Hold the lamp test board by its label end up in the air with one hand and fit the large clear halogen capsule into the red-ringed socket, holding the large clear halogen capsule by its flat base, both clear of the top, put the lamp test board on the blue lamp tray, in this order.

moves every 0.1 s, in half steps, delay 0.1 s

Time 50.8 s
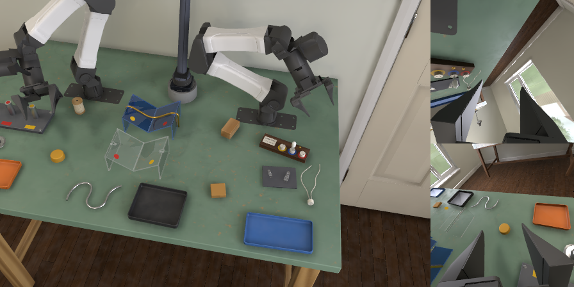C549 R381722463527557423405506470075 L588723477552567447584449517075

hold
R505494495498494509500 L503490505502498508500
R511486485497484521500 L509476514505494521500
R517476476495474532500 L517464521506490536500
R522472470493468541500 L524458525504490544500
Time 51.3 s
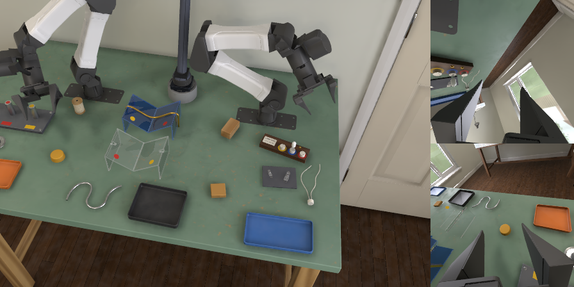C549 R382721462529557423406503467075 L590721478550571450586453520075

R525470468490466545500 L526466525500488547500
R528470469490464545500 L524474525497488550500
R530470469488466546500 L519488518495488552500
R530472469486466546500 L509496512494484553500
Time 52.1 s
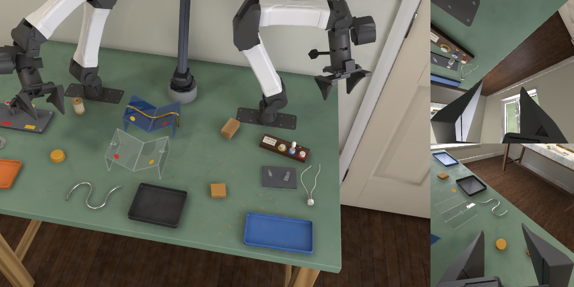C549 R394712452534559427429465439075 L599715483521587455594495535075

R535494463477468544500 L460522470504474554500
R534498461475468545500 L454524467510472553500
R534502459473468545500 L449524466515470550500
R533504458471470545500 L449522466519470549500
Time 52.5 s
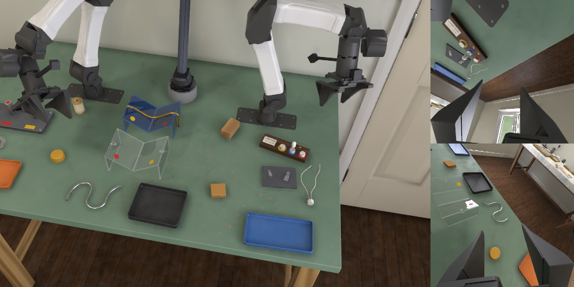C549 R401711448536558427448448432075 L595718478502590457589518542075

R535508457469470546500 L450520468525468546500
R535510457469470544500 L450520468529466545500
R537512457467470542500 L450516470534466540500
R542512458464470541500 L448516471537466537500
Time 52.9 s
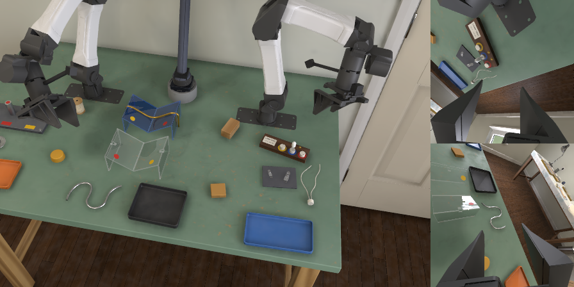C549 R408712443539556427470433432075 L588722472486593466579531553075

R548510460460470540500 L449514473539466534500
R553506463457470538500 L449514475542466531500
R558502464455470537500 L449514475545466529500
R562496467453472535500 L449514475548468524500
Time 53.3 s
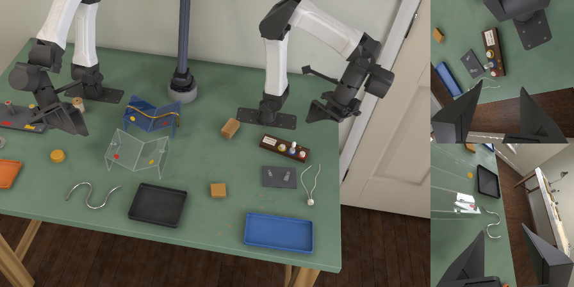C549 R417715439543552426492421439075 L580724467473594480567534566075

R565494471452472533500 L450514477550468520500
R568492474450474532500 L450514479553468515500
R571488478449474530500 L453514482554468510500
R572486484447474528500 L453514484553470506500
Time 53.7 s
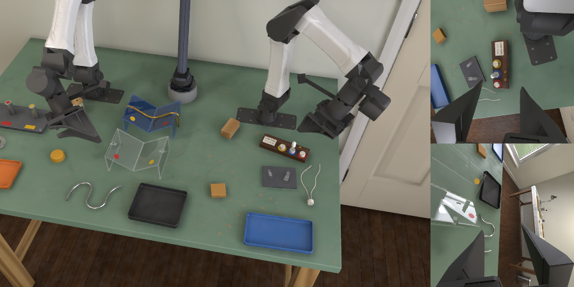C549 R429717437549544425512411455075 L573727463464593497556524579075

R575482487446474525500 L460512487548474502500
R578480492446474523500 L467510491541478499500
R575476497447476518500 L476506495532482497500
R568474501448480516500 L483504498526486496500
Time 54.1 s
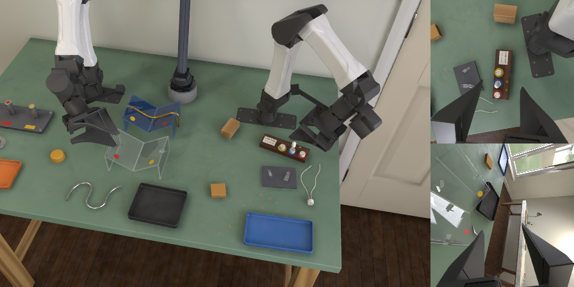C549 R442717438556535425526406476075 L567729460461591513548508587075

R549474499456486512500
R528476496 L494500501512492497500
R510480491
hold
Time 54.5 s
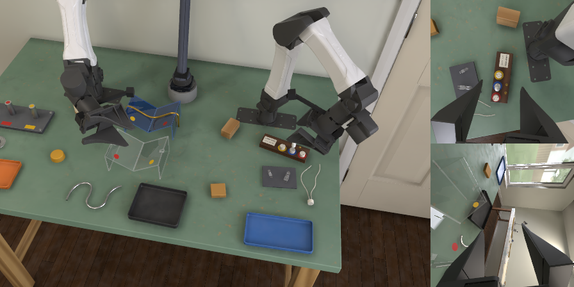C549 R450715439562525425532405495075 L565730460462591518544501590075

hold
R510492500488498503500 L503520503505496497500
R533490511480492504500 L509554502507490494500
R554484521470486505500 L513584501508488492500
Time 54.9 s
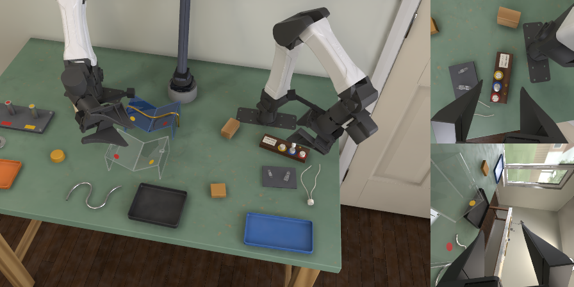C549 R451714439562522425533406499075 L565730460461590519543499590075

R566478528460482505500 L518602496508488490500
R569470532454482504500 L517598492503490487500
R569462534451482503500 L514586491
R561458533451484501500 L512566489
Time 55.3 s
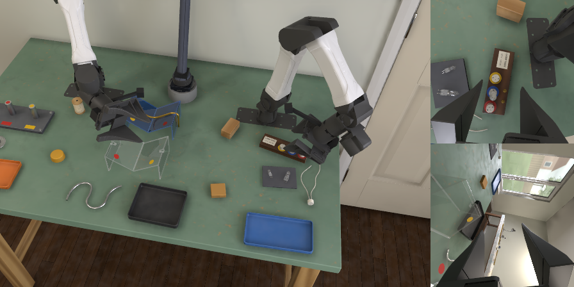C549 R461713445569515430534407514075 L565742462460589523539493592075

R552460529456486498500 L510550490
R535466521465492498500 L510534491
L509522494497498495500
hold
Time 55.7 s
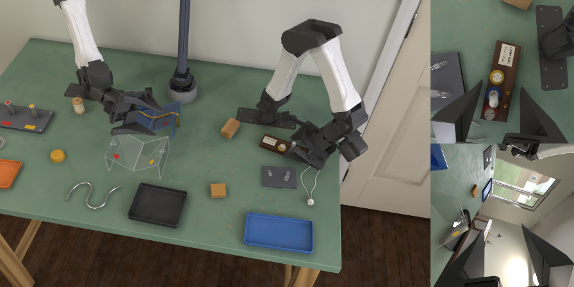C549 R469710450575503435532411532075 L565749461463590522538493592075

L505508497499498496460
L503504497500500498460
R497494497494502499500 L502504500500500498460
L502504500500500498460
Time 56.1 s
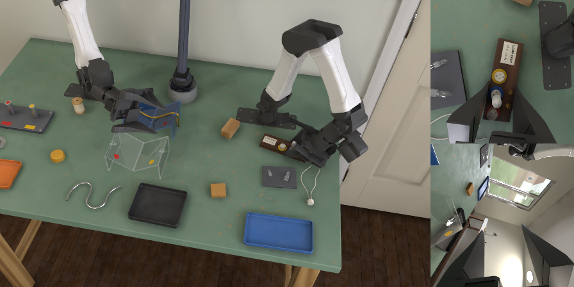C549 R470708450575500434532412536075 L565750461463591521537494593050

L502504500500500498490
R500496498 L502504500500500498490
L502504500500498498490
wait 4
R513492513489496498500 L502476500
R525486527481492498500 L499446496
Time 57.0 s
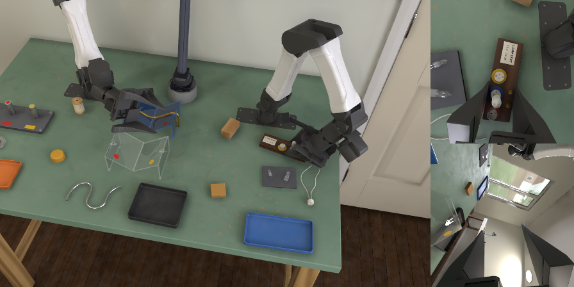C549 R470708450575499434531413537075 L565750461463591521537494593049

R530482534477492497500 L492412481496500499500
R527476529476492495500 L474388467494502499500
R519476518479496497500 L450392444487504499500
R510478510 L429402422479506499500
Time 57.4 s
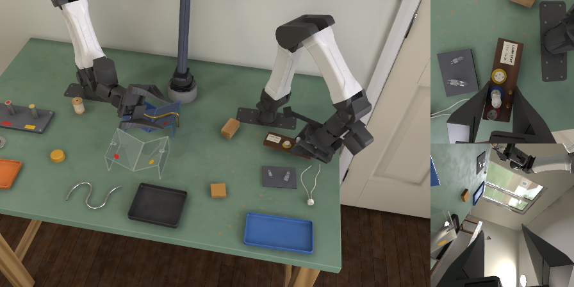C549 R474707456579495439528415544075 L567740456469594515539498592049

R505484503487502497500 L409414416474506502500
R500490500491502498500 L395418417471506507500
L383420426470504511500
L375424436471504517500
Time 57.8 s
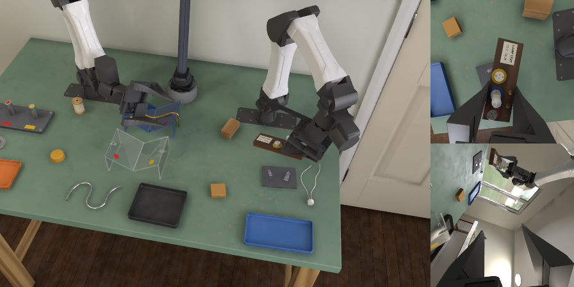C549 R476706457579491440527417548075 L555727443473596503548511587049

L368430444469506519500
L363436447468508522500
L357442450469510526500
L353448457469510527500
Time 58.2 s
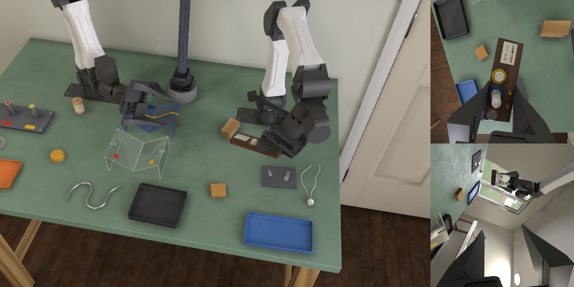C549 R475705457579490440527417549075 L536718436467594491554526580049

L351448468470512531500
L354446480473512535500
L371450490477512534500
L392454496482510531500
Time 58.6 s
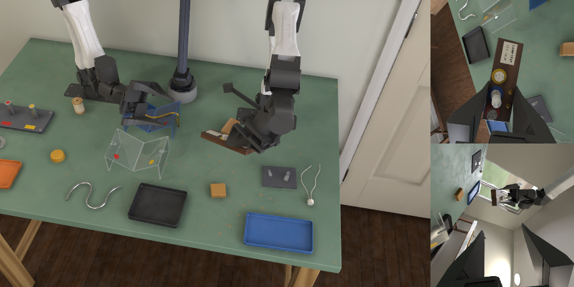C549 R475705457579490440527417549075 L515712433455588484558543570049

L421464497487506525500
L444470498492504520500
L463478498
L473482498496500511500
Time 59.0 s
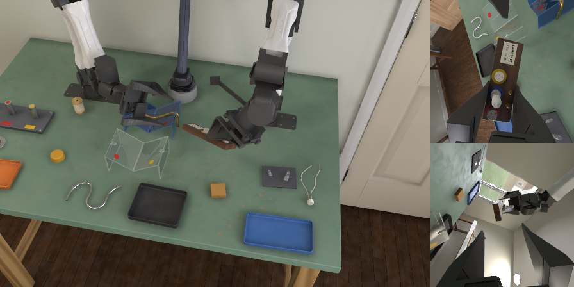C549 R475705457579490440527417549075 L504708434446582481556552564049

L481486498
hold
hold
hold
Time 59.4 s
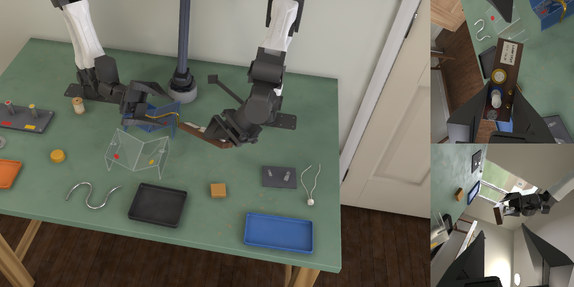C549 R475705457579490440527417549075 L502707434444581481555553564049

R524498472494508493477
R552498447493512487469
R575494425490516484500
R579478414487520480488
R568466421
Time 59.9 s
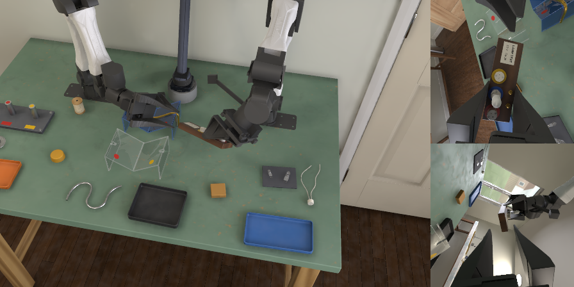C549 R482709452579491439527416547044 L502707434444581480555553564049

R554468432491514486497
R538474448
R525482464
hold
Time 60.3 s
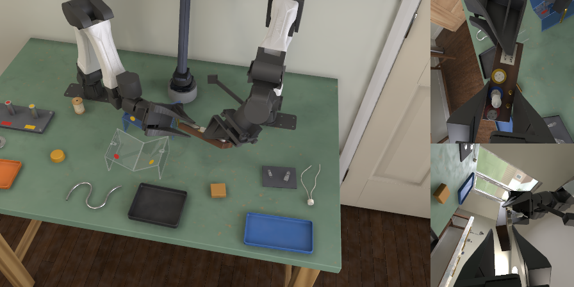C549 R492706442574483435525417550038 L502707434444581480555553564049

hold
R503502493
R501504496502502502461
hold
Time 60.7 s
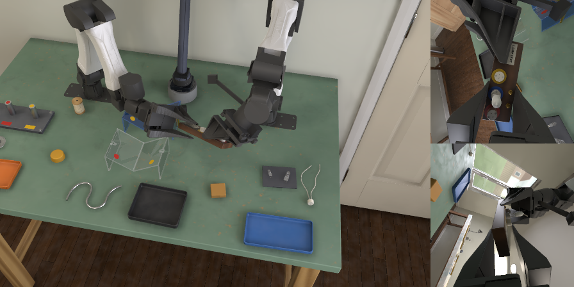C549 R494704439573481434524417551038 L502707434444581480555553564049

hold
hold
L494492499499500506500
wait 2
L494492499499500506526
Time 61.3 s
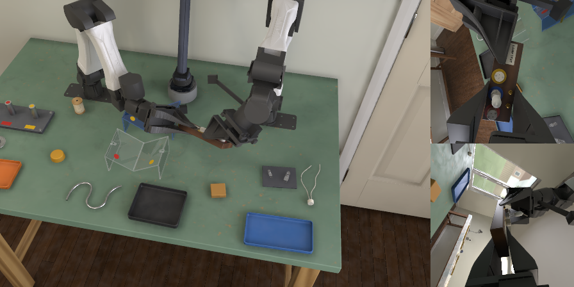C549 R494704439573480434524417551015 L502707434444581480555554564049

hold
L492492500
hold
L505480505
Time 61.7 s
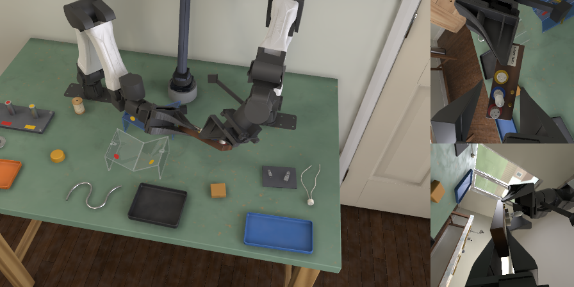C549 R494705439573483434525417550015 L502706434443580480555555564075

L522452517500502502500
L547428528498506500500
L575420534495512495500
L598444533490518490500
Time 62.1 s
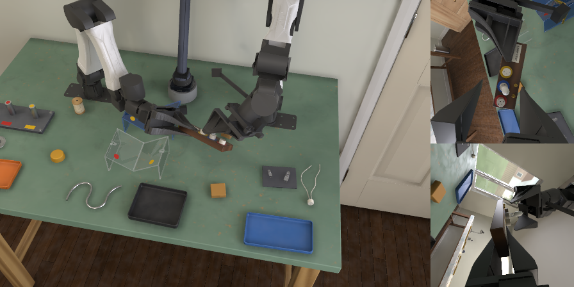C549 R494705439573483434525417549015 L506699433443579476553558562075

L612482522484528485500
L617518508477536481500
L618540494468542476500
L622550487461546474500
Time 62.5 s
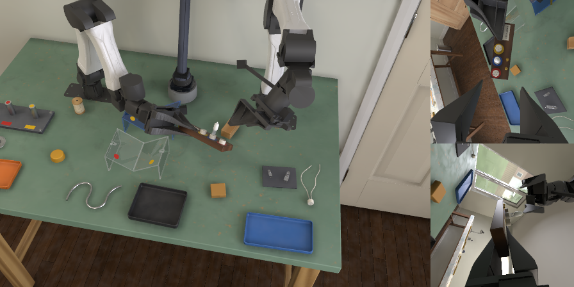C549 R494705439573483434525417549015 L523696433448581473560558555075

L626552486457548473500
L627556492458550470500
L625560498459550466500
L612562503461552464500
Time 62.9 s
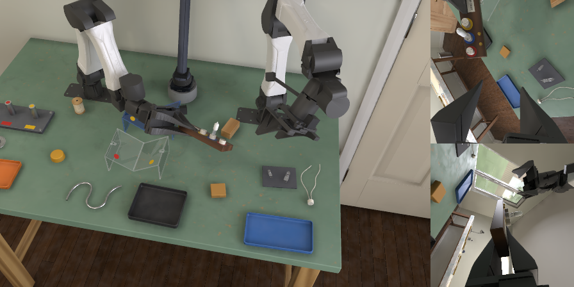C549 R494705439573483434525417549015 L542703430453582468575556535075

L596564507463552461500
L580568509464550459500
L567572507464548457500
L555576506464546457500
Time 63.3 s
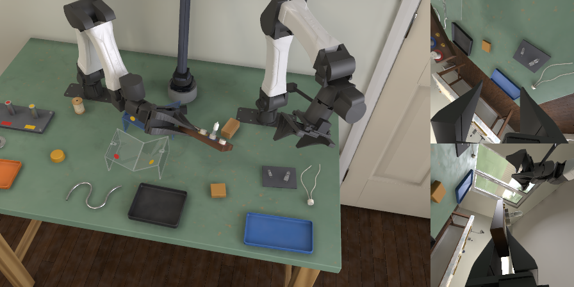C549 R494705439573483434525417549015 L555712433459584465587548511075

L546578502464546457500
L536580498465546455500
L534578496465544455500
L532576495467540454500
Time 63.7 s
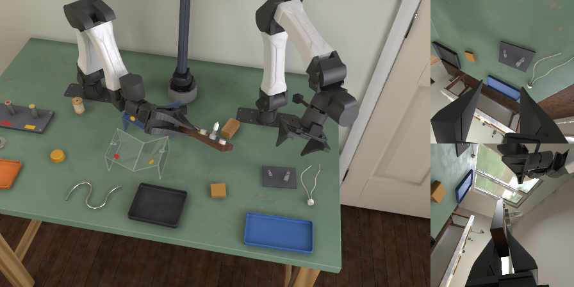C549 R494705439573483434525417549015 L559724436465585461594533487075

L530574495467538454500
L527564494470534458500
L527548492474528465500
L524532486479520472500
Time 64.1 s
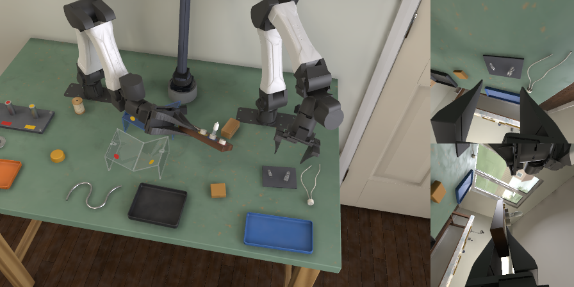C549 R494705439573483434525417549015 L560736439472586457594514468075

L521520485483516477500
L515512486
hold
hold
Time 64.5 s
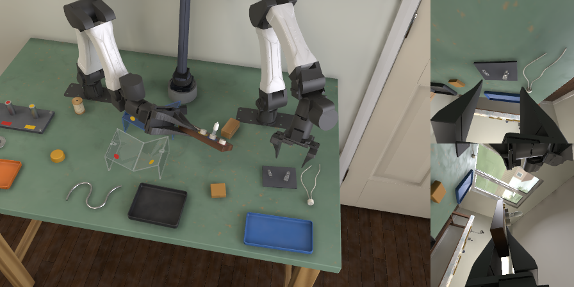C549 R494705439573483434525417549015 L562740439477585454592504461075

hold
hold
L503510487497496495460
L501520477499492494460
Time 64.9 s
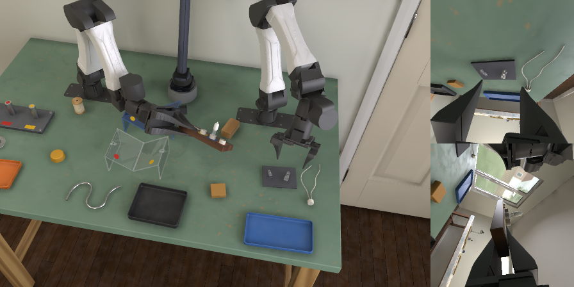C549 R494705439573483434525417549015 L562740438478585452592502460075

L502526473499488494461
L506522470497486495500
L510518471
L509514475495490495500
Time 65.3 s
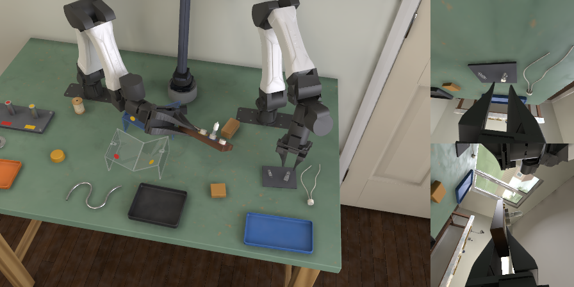C549 R494705439573483434525417549015 L561743436480586453593501462030

L507514478
L506512482
L505510485
L503508487
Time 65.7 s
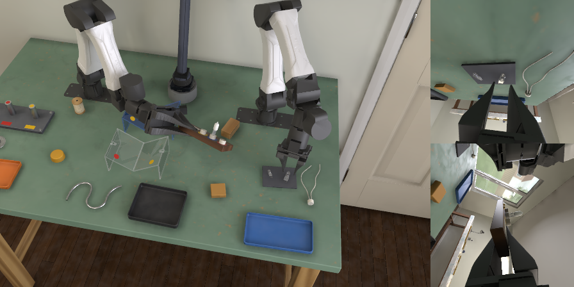C549 R494705439573483434525417549015 L562746433482586452593500464030

hold
hold
L505502493
L503502495
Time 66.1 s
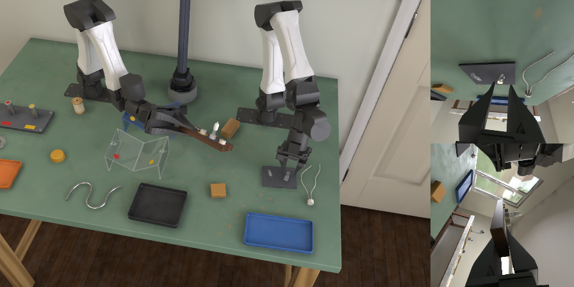C549 R494705439573483434525417549015 L562746432482585451594499465030

hold
hold
L501506496
L499512494500498500500
L497516495
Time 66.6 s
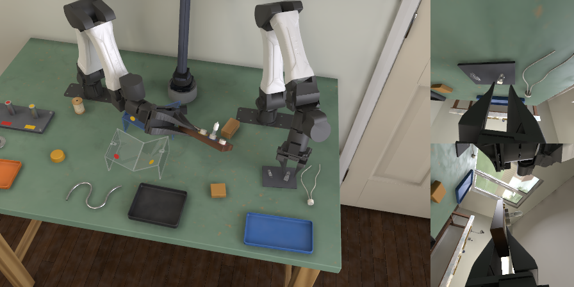C549 R494705439573483434525417549015 L562747432482585451594499465030

L496516493500496500500
L498512492500496500500
L500508492
hold
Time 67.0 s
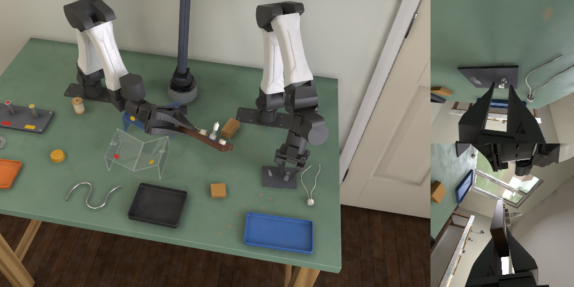C549 R494705439573483434525417549015 L561749432482586452594500465030

hold
L503502495
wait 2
L502502498500498500470
hold
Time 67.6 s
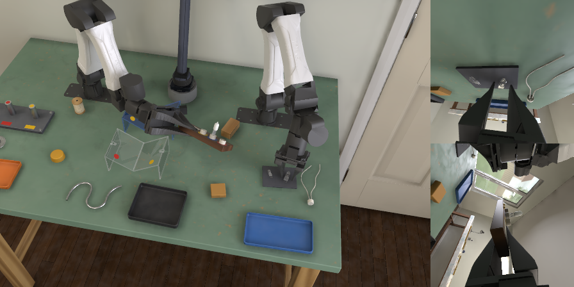C549 R494705439573483434525417549015 L561749431482586451594500465030

hold
hold
hold
hold
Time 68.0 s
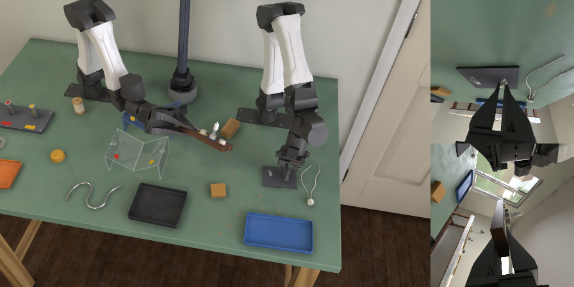C549 R494705439573483434525417549015 L561749431482586451594500466011

R499496496496502501500 L502498500
R495508489493500514500 L500482502
R491524479488498527500 L497460503
R488538474487494542500 L478432501501494504500
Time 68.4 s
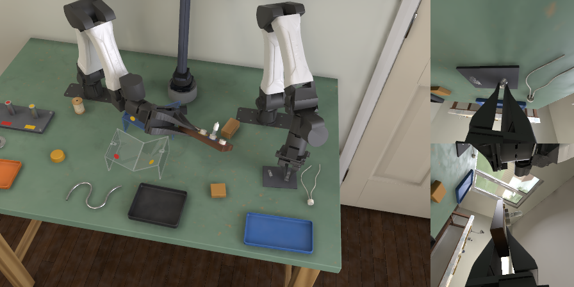C549 R494705439573483434526417550015 L561749431482585451594500466011

R486548473485492551500 L453416500502490510500
R484556475486490556500 L416422503502482520500
R481564480487488558500 L387436507503476530500
R476566483489484560500 L366450516505470538500
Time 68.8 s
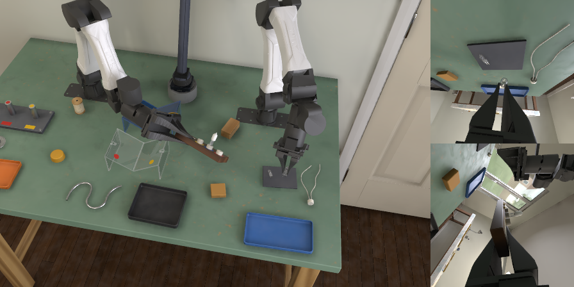C549 R491710434576493435540427555015 L556737428481582447594500466011

R470566486489482560500 L359454522508466543500
R465564491489478558500 L358456524508464545500
R460562497490476558500 L358456526509464547500
R455560502490472556500 L359460530508466545500
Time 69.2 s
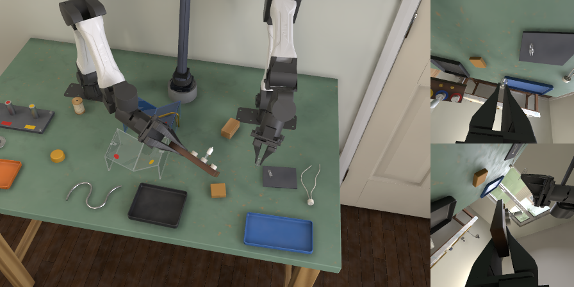C549 R487717430578509438555442561015 L534730430470578446594517472011

R450554507492468555500 L359462528508468545500
R447548512492464553500 L360464532508468543500
R443544519493460551500 L363464537510470543500
R438538526494456546500 L367460545510470545500
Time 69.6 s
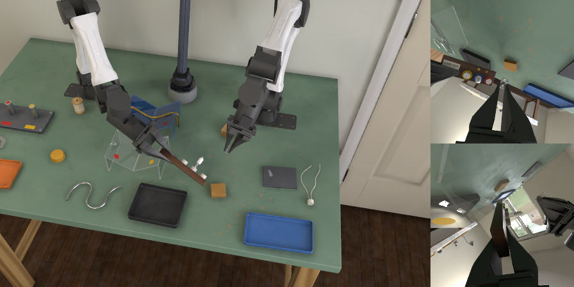C549 R480723427580526445560459569015 L512725437459574447591536480011

R434534535496452544500 L371458554513472546500
R430526545495448540500 L377456563515472548500
R423526557499446539500 L383452572518474551500
R420518572501442533500 L391448578520476553500
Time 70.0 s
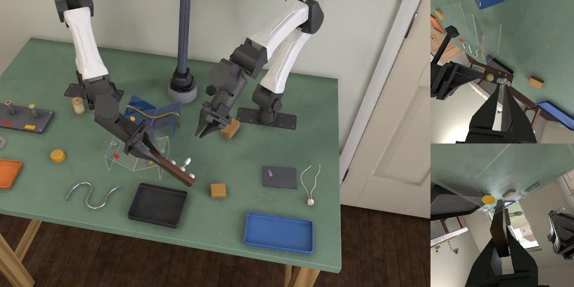C549 R472724427582538457554476581015 L492720447448568449583554487011

R417512586506440527500 L400446582522478552500
R416500601509438521500 L414448575523480548500
R424470609505436505500 L434452562522480542500
R435438613500436490500 L452460542518482533500
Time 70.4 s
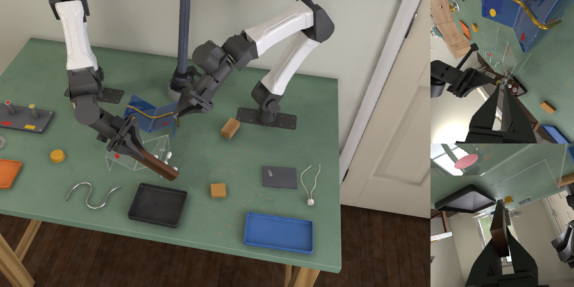C549 R459724431583549472538487591015 L476714462436560453570571496011

R447418617497440478500 L467470526514484526500
R462412611497450470500 L478478513
R475414598497460468500 L487484505505490513500
R488428581499472469500 L492488500
